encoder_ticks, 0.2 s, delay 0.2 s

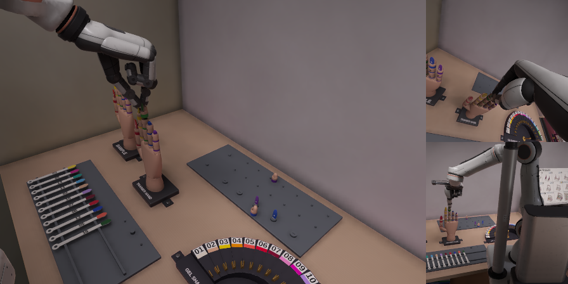R joints -57 4 118 -68 47 76, 459 406 279, 13 2 -99, 98 11 14, 0, tips 21 59 176, 23 76 178, 9 64 89, -14 61 79, -31 59 72. Torso joints 519. Base. Camera 372 -213 548, 34 77 -54, 92 -40 2
1401,2091,3386,1275,2587,2915,0,21,59,176,23,76,178,9,64,89,-14,61,79,-31,59,72,519,0,0,2048

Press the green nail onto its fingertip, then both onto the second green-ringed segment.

1401,2100,3390,1268,2580,2930,0,22,72,171,25,61,172,9,64,88,-15,61,80,-31,59,73,519,0,0,2048
